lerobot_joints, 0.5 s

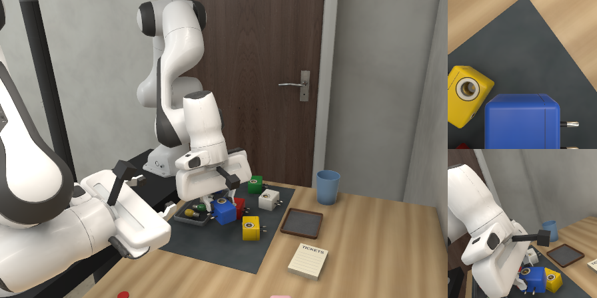R joints -7 -3 -11 151 88 93 -131, 481 -274 240, 26 97 3, 93 -24 -29, 80. L joints 44 18 -1 126 -12 20 23, 503 -56 109, 26 -13 -96, -52 -85 -2, 45. Camera 895 -734 577, -45 81 -38, 88 47 -3
{"right_j1.pos": -7.2, "right_j2.pos": -3.1, "right_j3.pos": -10.8, "right_j4.pos": 151.2, "right_j5.pos": 88.2, "right_j6.pos": 92.6, "right_j7.pos": -131.1, "right_grip.pos": 100, "left_j1.pos": 43.9, "left_j2.pos": 17.8, "left_j3.pos": -0.9, "left_j4.pos": 126.2, "left_j5.pos": -12.4, "left_j6.pos": 20.3, "left_j7.pos": 22.7, "left_grip.pos": 56}

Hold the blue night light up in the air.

{"right_j1.pos": -6.7, "right_j2.pos": -2.1, "right_j3.pos": -10.4, "right_j4.pos": 151.0, "right_j5.pos": 89.3, "right_j6.pos": 93.0, "right_j7.pos": -134.5, "right_grip.pos": 82, "left_j1.pos": 27.7, "left_j2.pos": 15.2, "left_j3.pos": 16.8, "left_j4.pos": 116.3, "left_j5.pos": 5.1, "left_j6.pos": 36.6, "left_j7.pos": -31.9, "left_grip.pos": 44}
